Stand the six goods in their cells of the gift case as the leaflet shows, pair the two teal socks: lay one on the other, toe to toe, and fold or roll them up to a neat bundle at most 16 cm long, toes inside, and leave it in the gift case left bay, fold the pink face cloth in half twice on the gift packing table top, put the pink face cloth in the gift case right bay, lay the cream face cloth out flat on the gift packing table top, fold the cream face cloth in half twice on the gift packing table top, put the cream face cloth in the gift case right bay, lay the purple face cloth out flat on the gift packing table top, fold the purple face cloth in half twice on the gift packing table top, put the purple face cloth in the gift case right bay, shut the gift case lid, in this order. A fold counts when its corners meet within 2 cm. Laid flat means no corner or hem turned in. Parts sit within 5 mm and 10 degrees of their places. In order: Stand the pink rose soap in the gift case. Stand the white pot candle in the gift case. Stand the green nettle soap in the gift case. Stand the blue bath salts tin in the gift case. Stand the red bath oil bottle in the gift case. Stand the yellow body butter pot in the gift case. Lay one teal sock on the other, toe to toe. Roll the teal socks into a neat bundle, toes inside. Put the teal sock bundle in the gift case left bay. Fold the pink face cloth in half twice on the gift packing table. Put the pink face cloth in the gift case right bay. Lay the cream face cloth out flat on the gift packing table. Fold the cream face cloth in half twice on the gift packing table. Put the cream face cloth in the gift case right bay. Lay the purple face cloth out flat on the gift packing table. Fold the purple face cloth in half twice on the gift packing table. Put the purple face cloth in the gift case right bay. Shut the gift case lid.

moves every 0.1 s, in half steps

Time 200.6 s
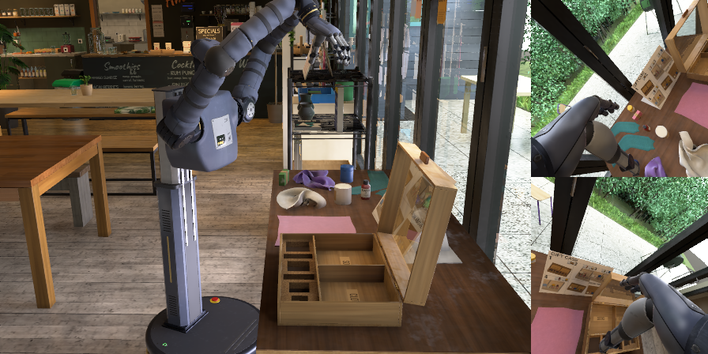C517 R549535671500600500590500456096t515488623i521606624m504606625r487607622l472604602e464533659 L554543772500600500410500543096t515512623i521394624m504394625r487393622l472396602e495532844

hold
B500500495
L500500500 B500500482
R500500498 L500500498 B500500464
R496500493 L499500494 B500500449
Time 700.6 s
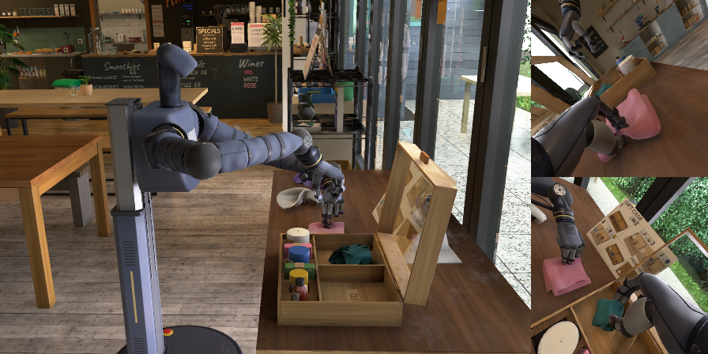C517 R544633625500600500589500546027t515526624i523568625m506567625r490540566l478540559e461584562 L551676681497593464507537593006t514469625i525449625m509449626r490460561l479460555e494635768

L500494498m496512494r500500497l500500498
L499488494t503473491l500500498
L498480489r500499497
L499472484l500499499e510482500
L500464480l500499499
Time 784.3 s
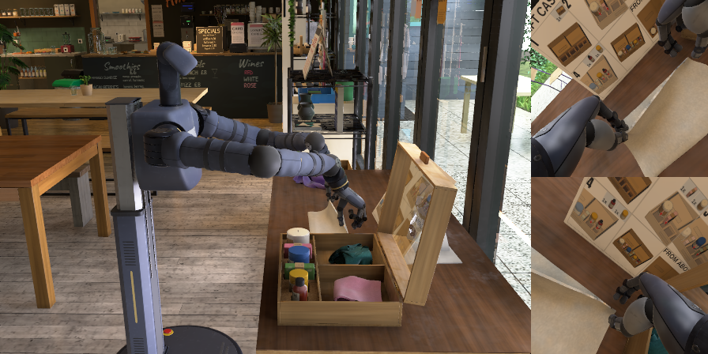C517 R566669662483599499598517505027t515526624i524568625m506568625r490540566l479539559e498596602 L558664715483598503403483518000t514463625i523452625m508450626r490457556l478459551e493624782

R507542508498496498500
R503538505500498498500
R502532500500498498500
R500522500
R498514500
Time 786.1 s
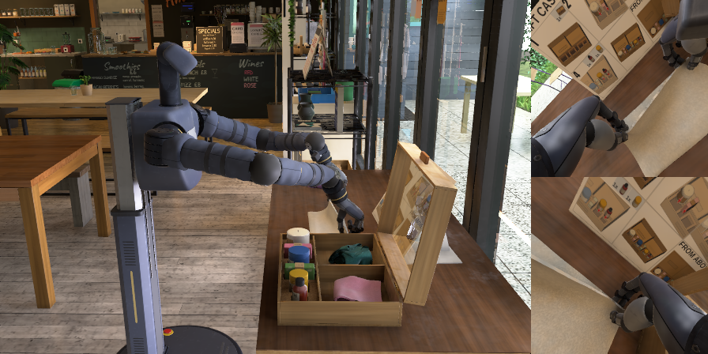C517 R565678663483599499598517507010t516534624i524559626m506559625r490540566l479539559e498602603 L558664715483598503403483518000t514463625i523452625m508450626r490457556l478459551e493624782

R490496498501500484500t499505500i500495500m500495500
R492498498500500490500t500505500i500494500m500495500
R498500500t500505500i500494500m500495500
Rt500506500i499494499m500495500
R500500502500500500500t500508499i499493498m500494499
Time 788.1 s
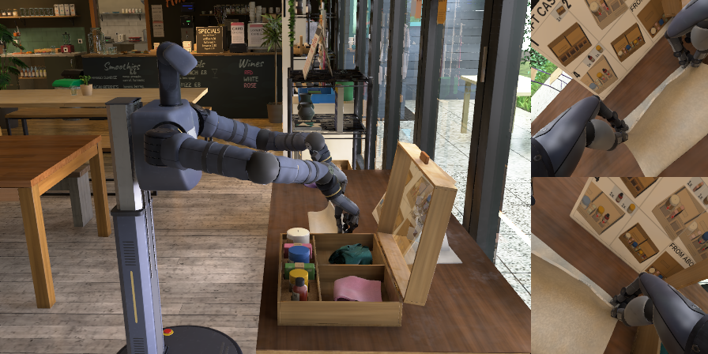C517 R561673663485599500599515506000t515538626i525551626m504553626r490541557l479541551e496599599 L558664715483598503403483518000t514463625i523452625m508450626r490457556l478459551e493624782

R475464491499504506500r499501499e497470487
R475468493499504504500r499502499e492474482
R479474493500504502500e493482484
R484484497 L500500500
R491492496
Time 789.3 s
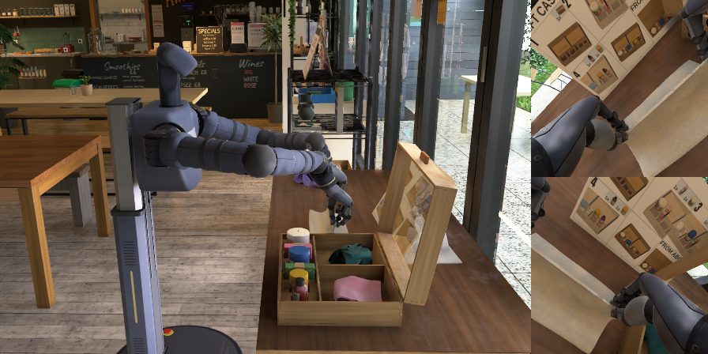C517 R556666661482598500598518502000t515538626i525551626m504553626r490543556l478542550e495594595 L559665715483598503403483518000t514463625i523452625m508450626r490457556l478459551e494624782

R513512499 L512514501500500502500
R516518499500500502500 L516518499
R518522500 L521524498
R520524500502500502500 L522528501502500502500
R520528500502500502500 L520530500
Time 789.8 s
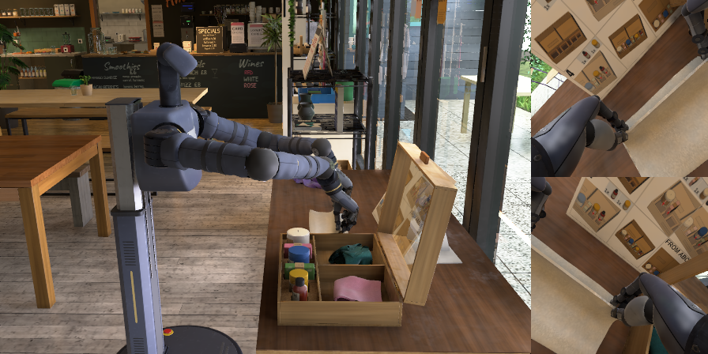C517 R561671661481598500598519502000t515538626i525551626m504553626r490543556l478542550e496597598 L564671715481598504404480517000t514463625i523452625m508450626r490457556l478459551e495625778

R519530498500502502500 L518530500500500502500
R515526499500500502500 L516528501
R510520500 L512522501
R506514499 L506516499
R504508499 L504510501
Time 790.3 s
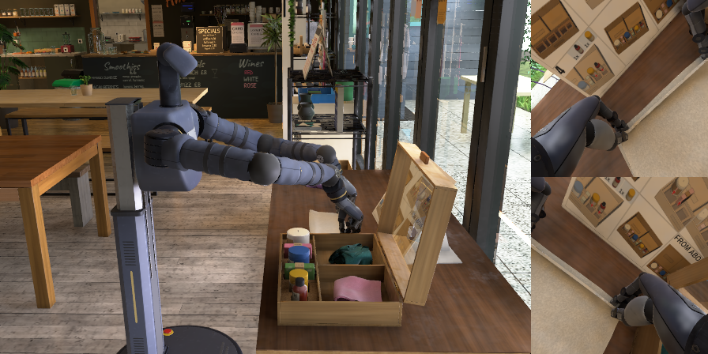C517 R564677660479598500598521502000t515538626i525551626m504553626r490543556l478542550e497601602 L567677715480598503404480518000t514463625i523452625m508450626r490457556l478459551e495627775

L502504500
hold
hold
hold
hold
hold
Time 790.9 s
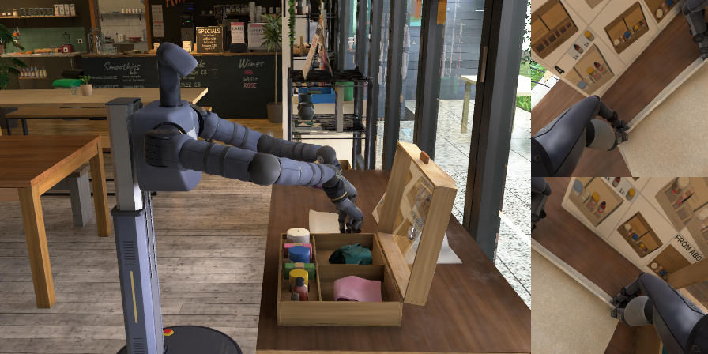C517 R564677660479598500598521502000t515538626i525551626m504553626r490543556l478542550e497602602 L567677715480598503404480518000t514463625i523452625m508450626r490457556l478459551e495628774

hold
hold
hold
hold
hold
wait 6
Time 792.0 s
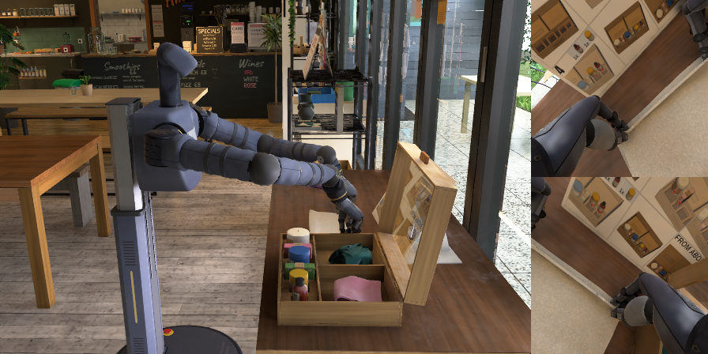C517 R564677660479598500598521502000t515538626i525551626m504553626r490543556l478542550e497602602 L567677715480598503404480518000t514463625i523452625m508450626r490457556l478459551e495628775

hold
hold
hold
hold
hold
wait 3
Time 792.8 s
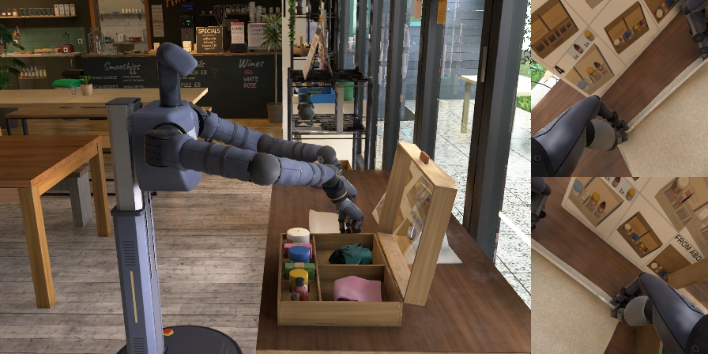C517 R564677660479598500598521502000t515538626i525551626m504553626r490543556l478542550e497602602 L567677715480598503404480518000t514463625i523452625m508450626r490457556l478459551e495628775

hold
hold
hold
hold
hold
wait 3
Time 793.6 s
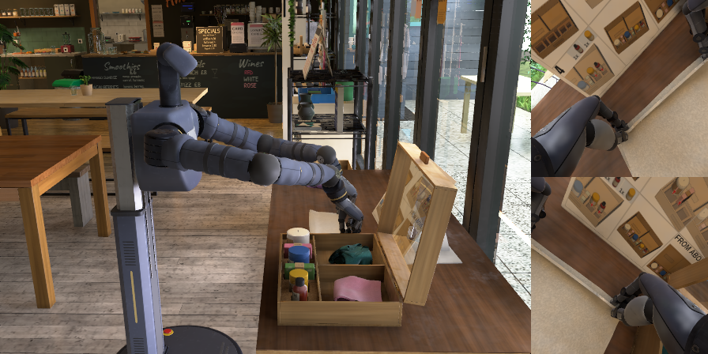C517 R564677660479598500598521502000t515538626i525551626m504553626r490543556l478542550e497602602 L567677715480598503404480518000t514463625i523452625m508450626r490457556l478459551e495628775

hold
hold
hold
hold
hold
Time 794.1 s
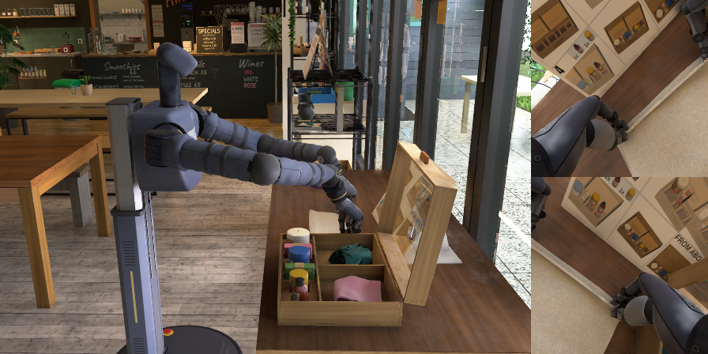C517 R564677660479598500598521502000t515538626i525551626m504553626r490543556l478542550e497602602 L567677715480598503404480518000t514463625i523452625m508450626r490457556l478459551e495628775

hold
hold
hold
hold
hold
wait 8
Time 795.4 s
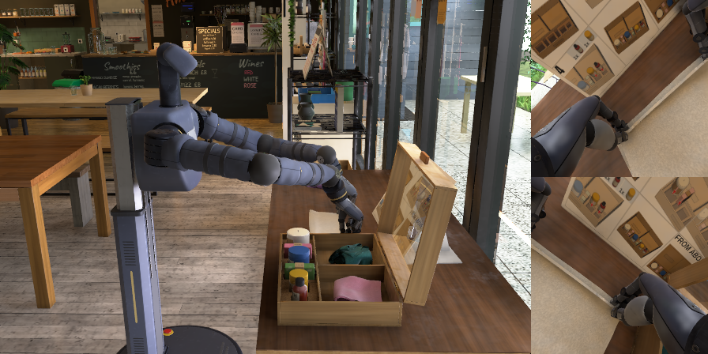C517 R564677660479598500598521502000t515538626i525551626m504553626r490543556l478542550e497602602 L567677715480598503404480518000t514463625i523452625m508450626r490457556l478459551e495628775

hold
hold
hold
hold
hold
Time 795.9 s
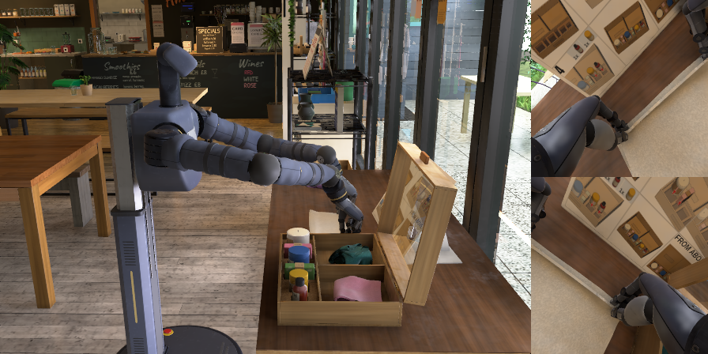C517 R564677660479598500598521502000t515538626i525551626m504553626r490543556l478542550e497602602 L567677715480598503404480518000t514463625i523452625m508450626r490457556l478459551e495628775

hold
hold
hold
hold
hold
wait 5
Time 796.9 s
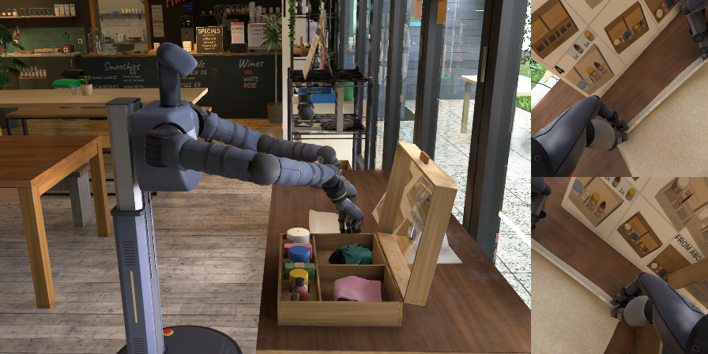C517 R564677660479598500598521502000t515538626i525551626m504553626r490543556l478542550e497602602 L567677715480598503404480518000t514463625i523452625m508450626r490457556l478459551e495628775

hold
hold
hold
hold
hold
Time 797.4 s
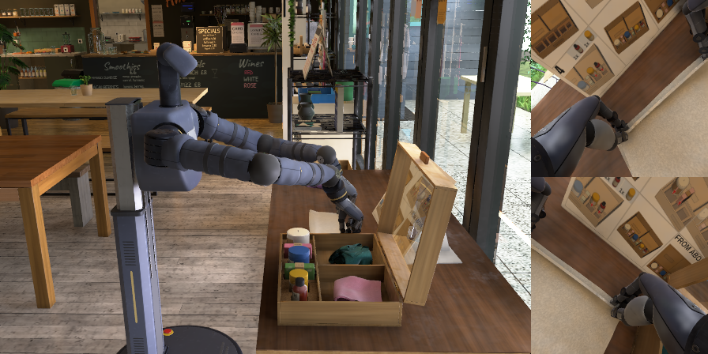C517 R564677660479598500598521502000t515538626i525551626m504553626r490543556l478542550e497602602 L567677715480598503404480518000t514463625i523452625m508450626r490457556l478459551e495628775

hold
hold
hold
hold
hold
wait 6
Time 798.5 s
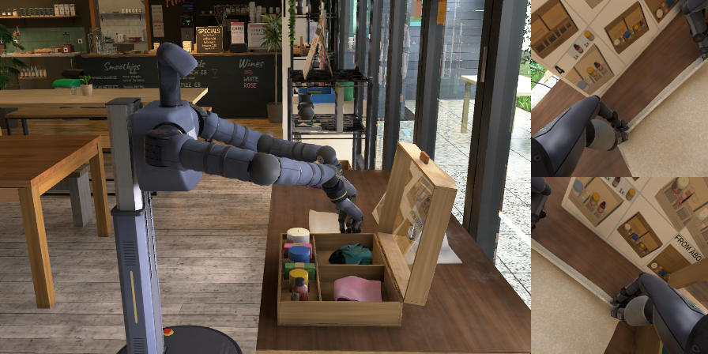C517 R564677660479598500598521502000t515538626i525551626m504553626r490543556l478542550e497602602 L567677715480598503404480518000t514463625i523452625m508450626r490457556l478459551e495628775

hold
hold
hold
hold
hold
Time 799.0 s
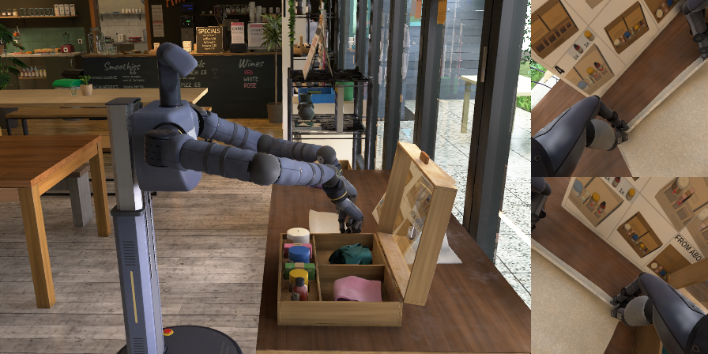C517 R564677660479598500598521502000t515538626i525551626m504553626r490543556l478542550e497602602 L567677715480598503404480518000t514463625i523452625m508450626r490457556l478459551e495628775

hold
hold
hold
hold
hold
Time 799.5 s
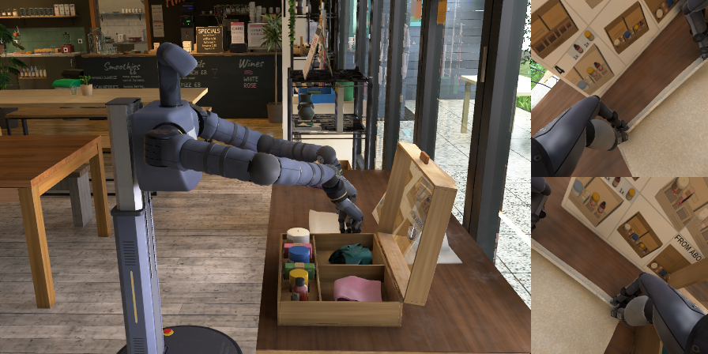C517 R564677660479598500598521502000t515538626i525551626m504553626r490543556l478542550e497602602 L567677715480598503404480518000t514463625i523452625m508450626r490457556l478459551e495628775

hold
hold
hold
hold
hold
hold
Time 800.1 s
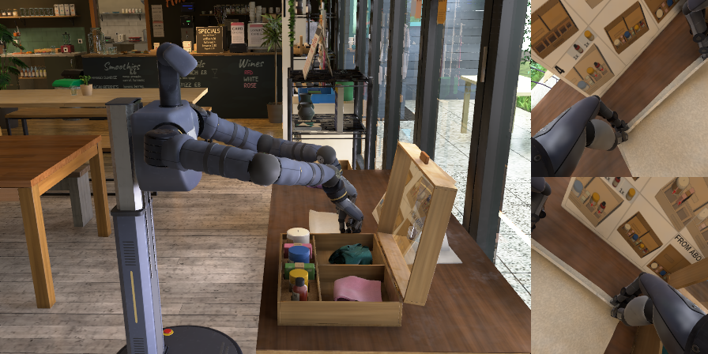C517 R564677660479598500598521502000t515538626i525551626m504553626r490543556l478542550e497602602 L567677715480598503404480518000t514463625i523452625m508450626r490457556l478459551e495628775

hold
hold
hold
hold
hold
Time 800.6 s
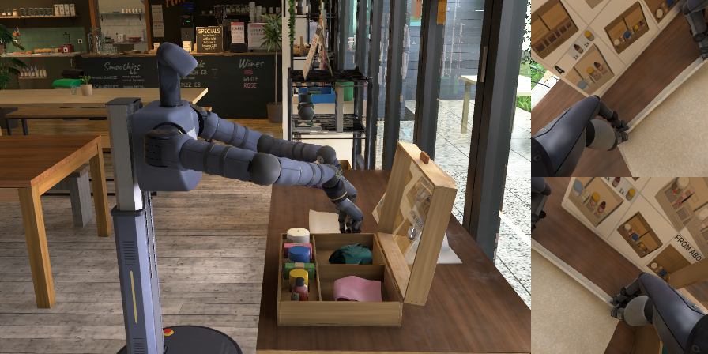C517 R564677660479598500598521502000t515538626i525551626m504553626r490543556l478542550e497602602 L567677715480598503404480518000t514463625i523452625m508450626r490457556l478459551e495628775

hold
hold
hold
hold
hold
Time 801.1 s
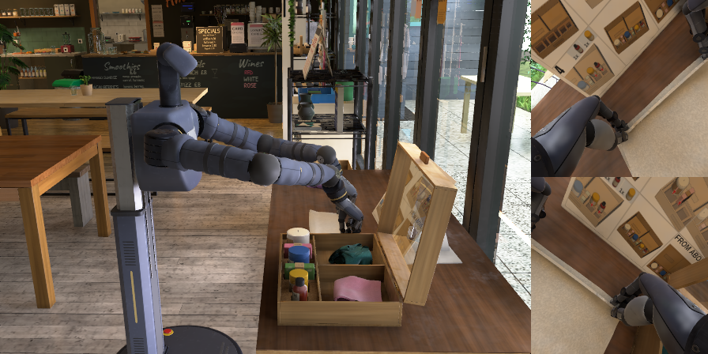C517 R564677660479598500598521502000t515538626i525551626m504553626r490543556l478542550e497602602 L567677715480598503404480518000t514463625i523452625m508450626r490457556l478459551e495628775

hold
hold
hold
hold
hold
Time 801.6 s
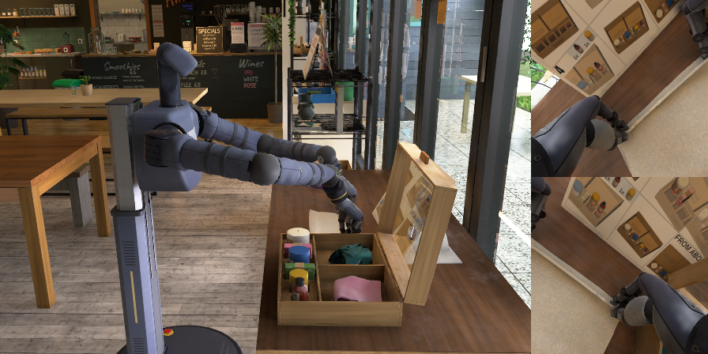C517 R564677660479598500598521502000t515538626i525551626m504553626r490543556l478542550e497602602 L567677715480598503404480518000t514463625i523452625m508450626r490457556l478459551e495628775

hold
hold
hold
hold
hold
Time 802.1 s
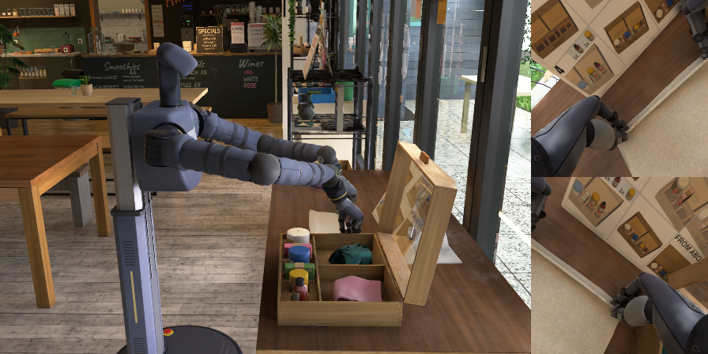C517 R564677660479598500598521502000t515538626i525551626m504553626r490543556l478542550e497602602 L567677715480598503404480518000t514463625i523452625m508450626r490457556l478459551e495628775

hold
hold
hold
hold
hold
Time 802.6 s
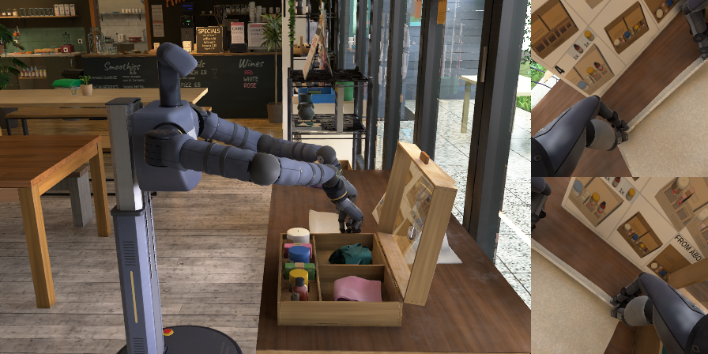C517 R564677660479598500598521502000t515538626i525551626m504553626r490543556l478542550e497602602 L567677715480598503404480518000t514463625i523452625m508450626r490457556l478459551e495628775

hold
hold
hold
hold
hold
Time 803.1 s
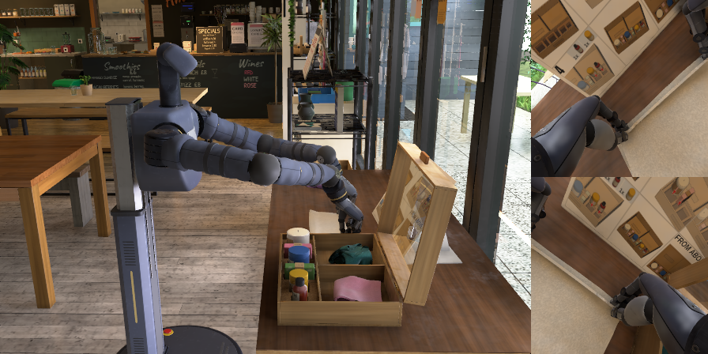C517 R564677660479598500598521502000t515538626i525551626m504553626r490543556l478542550e497602602 L567677715480598503404480518000t514463625i523452625m508450626r490457556l478459551e495628775

hold
hold
R502500500t502523491i496489496m501490495r500500501l500500501 L502500498t503477491i498509496m497509495
R504500501t501510495i498501499m502499497r500498504l500500503 L504500499t502489496i500499500m499499498r500501502l501501503
R506502499t500495498i499510500m502510499r500497508l501498507 L506500499t501504498i501487501m499488499r500502507l501502507
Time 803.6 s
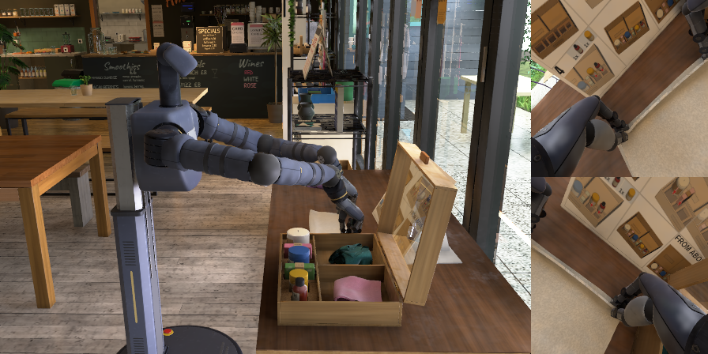C517 R564677660479598500598521502000t515538625i524552626m505554625r490542558l478541552e498602602 L568678715480598503404480518000t514463625i523451625m507449625r490458557l478459552e495628774

R506502499t500488499i501516500m501514500r500498505l501498505 L506500499t501510499i501481502m499483500r500502508l500502505
R506500501500500498500t500487499i500516498m501515500l500499503 L506500499t501513499i500482500m499483500l500501503
R506500501t500490500m500508500r500500502l500500502 L507500497500500498500t500510500i500488498m499491500r500501503l500500502
R508500500t500497500i499503500m500502500 L509500498t500504500i500496499m500498500r500500502
R508500500 L508500500i500500499
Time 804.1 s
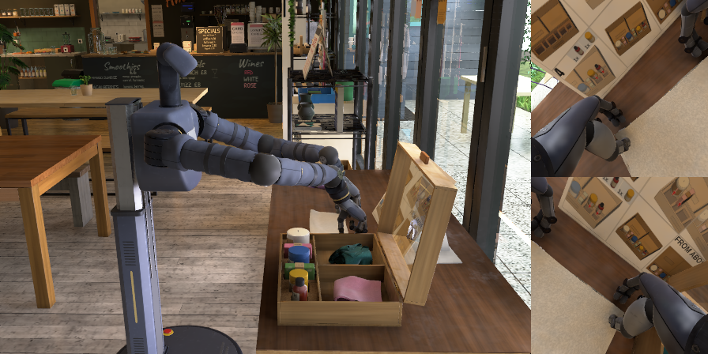C517 R566678660480598500598520502028t515526624i524569625m506568625r490540564l478540558e498602603 L570678715481598504403481517028t515474624i524432625m506432625r490460565l478461558e496627773

R506500499r500500502l500500501 L506500499t500499500r500500501l501500502
R504500501500500498500i500499500 L504500499t500499500i500501500
R504500501l501500501
L502498500
R502492500 L502492500
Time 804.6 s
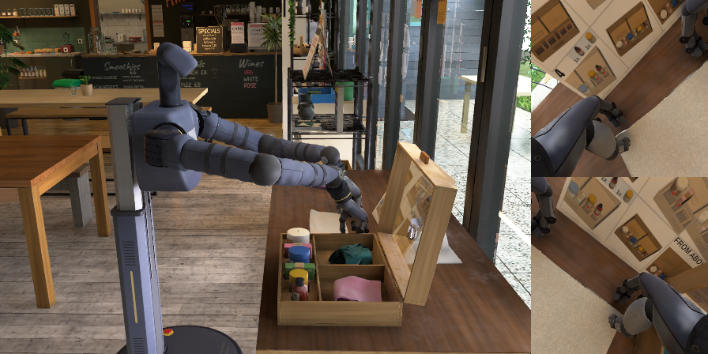C517 R568678660481598500598519502026t515526624i524567626m506567625r490540566l479540559e498603604 L571678715481598504403481517026t515474624i524433625m506433625r490460566l479461560e497627772

R502482500l500499501 L502484500
R500472498e502480498 L500474500
R498466500 L500466500
R498460500 L498458500
R498456500 L496456499
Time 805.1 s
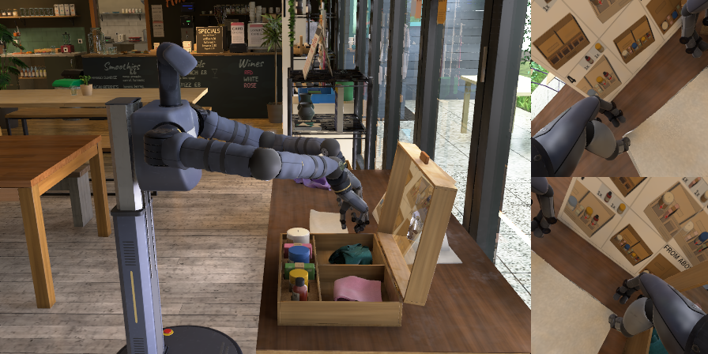C517 R568669660481598500598519502026t515526624i524567626m506567625r490540566l478539560e498598603 L571669715481598504403481517026t515474624i524433625m506433625r490460566l479461560e498624772

R498456500 L496456499e504476509
R496458501 L496460501
R494468501 L496466501
R496478501 L496478501500500500500
R498490500 L498488500
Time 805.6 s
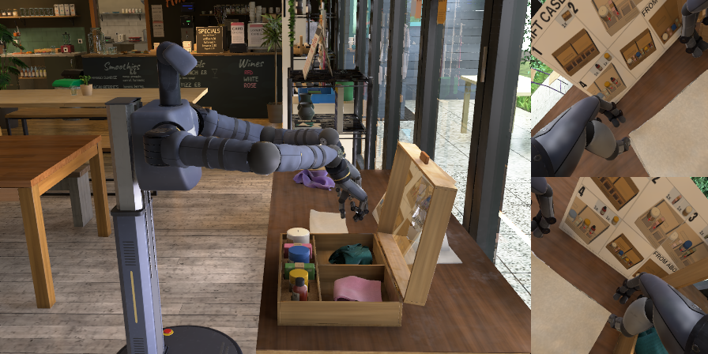C517 R567660661481598500598519502026t515526624i524567626m506567625r490540566l478539560e498593601 L570660715481598504403481517026t515474624i524433625m506433625r490460566l479461560e499619774

hold
hold
hold
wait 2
R495490497498498498500 L498500500498504500500t500509500i500491500m500491500
R489478494499494496500 L496500501498508498500t500515500i500485500m500485500
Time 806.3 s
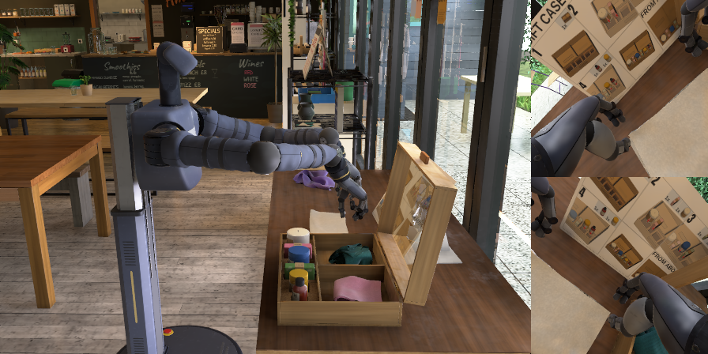C517 R566659660482598499598518503026t515526624i524567626m506567625r490540566l478539560e497593600 L570660715482598503404481520034t515477624i524428625m506429625r490460566l479461560e499619774

R485462486501490494500 L493500503499514496500i500487500
R478450481501486494500e478472458 L491500502499518496500
R473440474502484492500e472464451 L487502503497524495500
R468438467500480490500 L487502503495528495500
R463448453502478490500 L487502503495528495500
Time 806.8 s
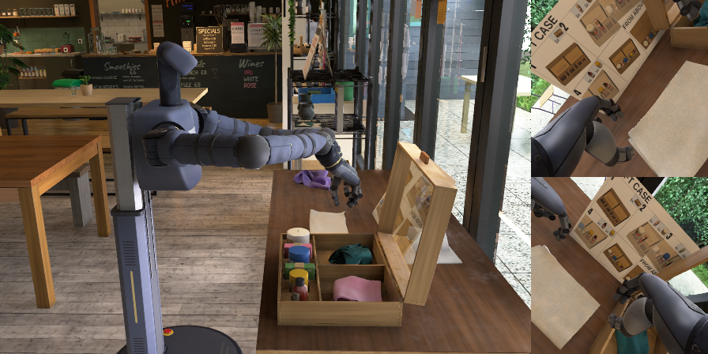C517 R559645653490600498598510518026t515526624i524567626m506567625r490540566l478539560e491586589 L567661715487599504409487540056t515489624i524418625m506418625r490460566l479461560e496621779

R462462441504478493500 L487502503497528495500
R461470432503480495500 L487502503497530495500
R462474430501480494500 L487502501495530495500
R462474430501478494500 L489502504495528493500
R463474433501480494500 L489502506495528493500
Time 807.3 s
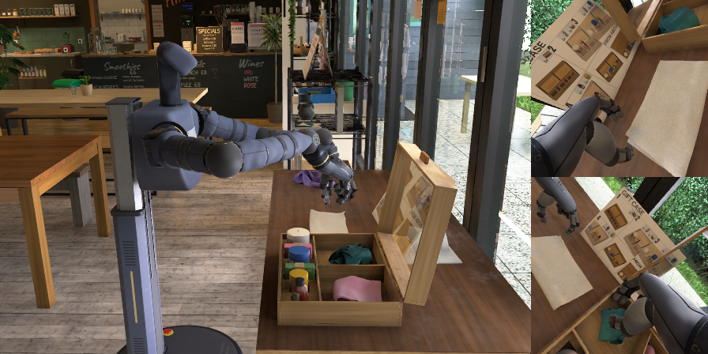C517 R549637635497600499593503538026t515526624i524567626m506567625r490540566l478539560e474586570 L564661716494600503423493563056t515489624i524418625m506418625r490460566l479461560e492623784

R467478442503482495500 L487502505495528495500
R475482454503486497500e450496467 L487502505495528495500
R482488468500490498500 L489502504497530495500
R490492479500494500500 L489502506497530495500
R496496491 L489506504495528495500
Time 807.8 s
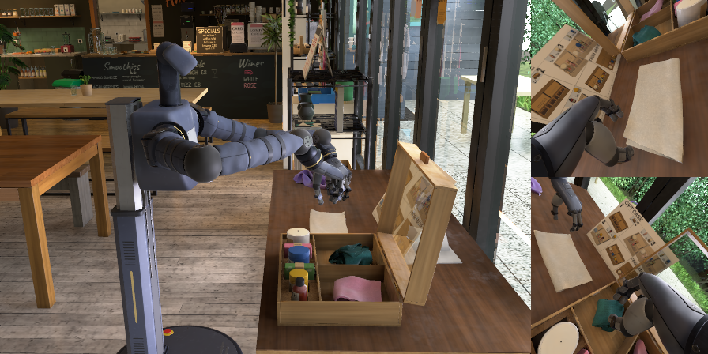C517 R544633625500600500588500547026t515526624i524567626m506567625r490540566l478539560e462586561 L561662717500600501443499582056t515489624i524418625m506418625r490460566l479461560e490624788

L489508504495528497500
R500500500500500500500 L489510504496528499500
L491512502496530499500
L491514502494530499500
L489514502494530499500
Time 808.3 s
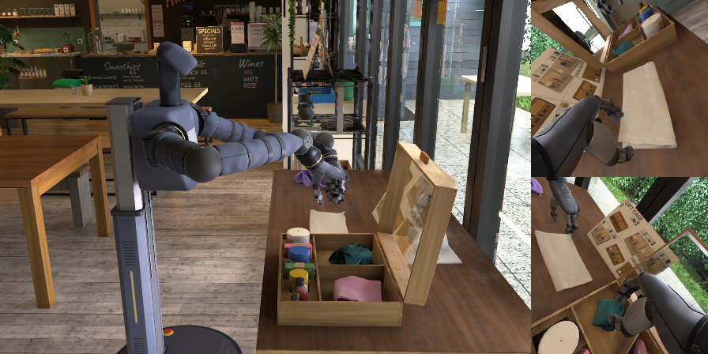C517 R544633625500600500588500547026t515526624i524567626m506567625r490540566l478539560e462586561 L559665718501600496467504594056t515489624i524418625m506418625r490460566l479461560e488626788

L489514502496530499500
L491512502496528499500
L491512502496528499500e506500491
L489514502494530499500e506500489
L491520502494530499500
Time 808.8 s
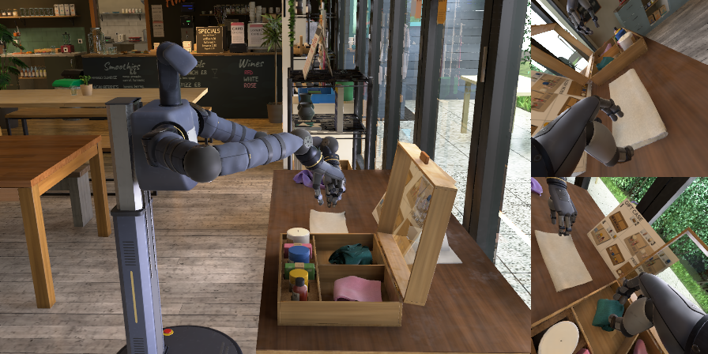C517 R544633625500600500588500547026t515526624i524567626m506567625r490540566l478539560e462586561 L556669718500600491495509599056t515489624i524418625m506418625r490460566l479461560e489627785

L491528502496526499500
L493540503498516500500
L498546502
L500538502
L500524500
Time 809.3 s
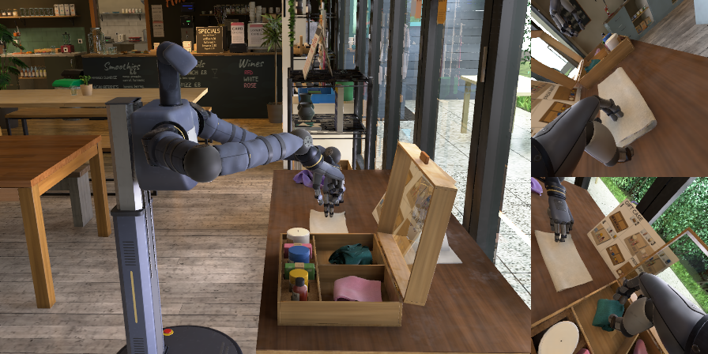C517 R544633625500600500588500547026t515526624i524567626m506567625r490540566l478539560e462586561 L555679719500599489505511599056t515489624i524418625m506418625r490460566l479461560e489631782

hold
L500504500
hold
L500502500
Lt500495500i500504500m500504500
L500502498t500494500i500505500m500505500
L499502496498502500500i500505500
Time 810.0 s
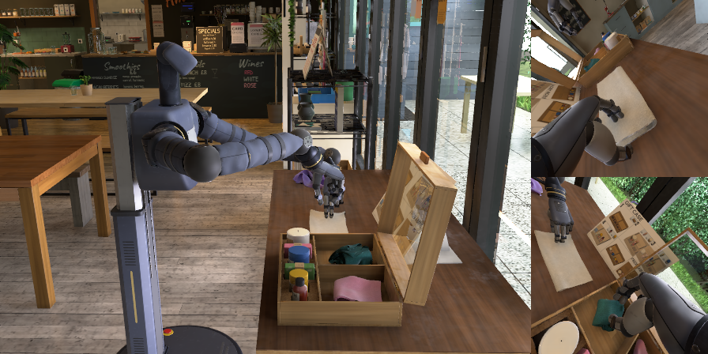C517 R544633625500600500588500547026t515526624i524567626m506567625r490540566l478539560e462586561 L555679718500599489505511599049t515485624i524422625m506421625r490460566l479461560e489631781

L499502494t500495500i500505500m500505500
L499502494496500501500t500496500i500505500m500505500
Li500505500m500505500
L499502496t500497500i500505500m500505500
L499502494496500501500t500496500i500505500m500505500
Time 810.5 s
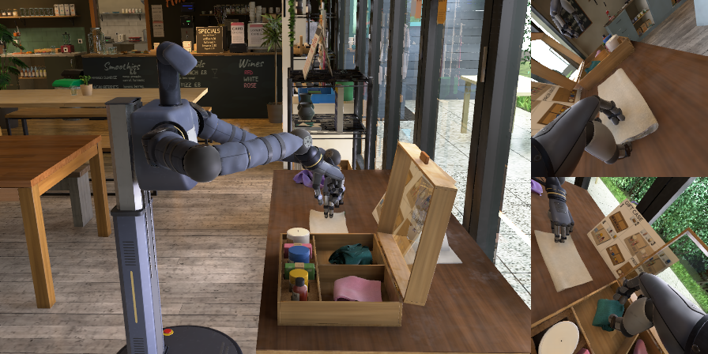C517 R544633625500600500588500547026t515526624i524567626m506567625r490540566l478539560e462586561 L555679717500599487506513599040t515482624i524428625m506427625r490460566l479461560e489632781

L499502494t500496500i500505500m500505500
L499502494496500501500t500496500i500505500m500505500
L499502494496500499500t500496500i500505500m500505500
L499502494496500499500t500496500i500505500m500505500
L499502496494500501500t500496500i500505500m500505500
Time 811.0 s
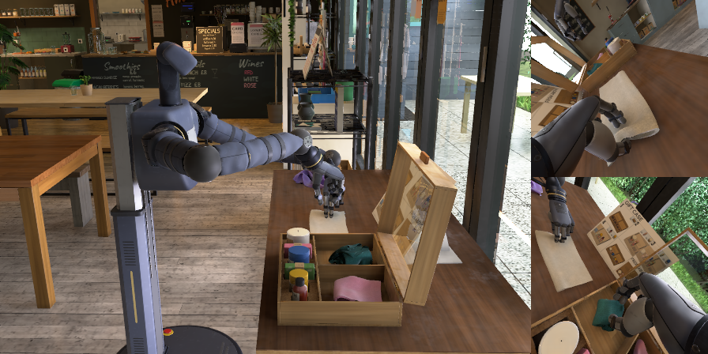C517 R544633625500600500588500547026t515526624i524567626m506567625r490540566l478539560e462586561 L555679715500599484506516598028t515478624i524435625m506434625r490460566l479461560e489633780

L499500496494500501500t500496500i500505500m500505500
L499500494494500501500t500495500i500505500m500505500
L499500494492500500500i500506500m500505500
L499500496492500500500t500495500i500506500m500505500
L501500496490500500500t500495500i500506500m500505500
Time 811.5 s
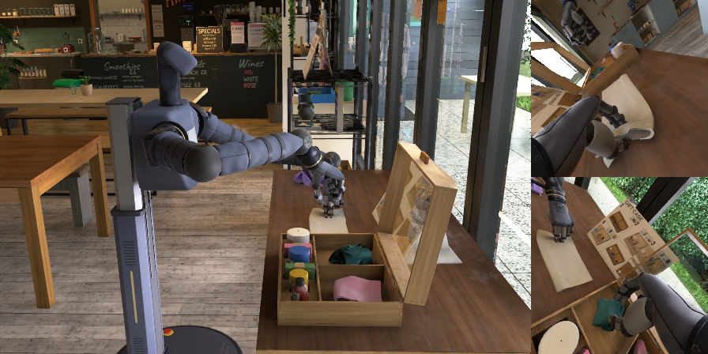C517 R544633625500600500588500547026t515526624i524567626m506567625r490540566l478539560e462586561 L555679713499597476506524597015t515472624i524443626m506442626r490460566l479461560e488635780

L501500496489500502500t500495500i499506500m500506500
L500502498492500500500t500494500i499507499m500506499
Lt500493500i499507499m500507500
Lt500497499i500507498m500507499
Lm500507499
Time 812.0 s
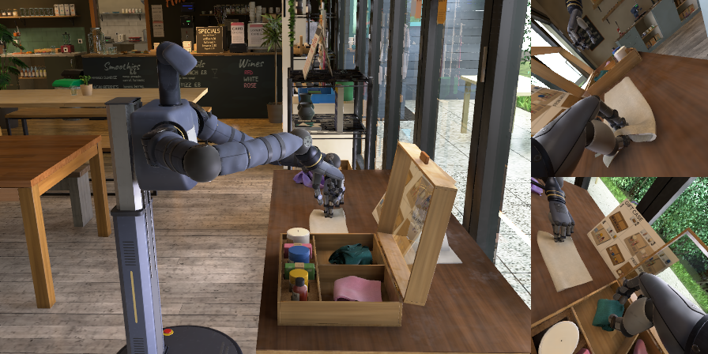C517 R544633625500600500588500547026t515526624i524567626m506567625r490540566l478539560e462586561 L555679713499596471506529596008t515471625i525449626m507448627r490460566l479461560e488636779

Lt500489497i498505498m499505497
Lt501481495i497507497m499507495r500500498l500500498
Lt502473492i496510496m499510493r500500497
L498500500502500500500t502473492i496512496m499511494l501500497
L499496496504500501500r500500497l501499497
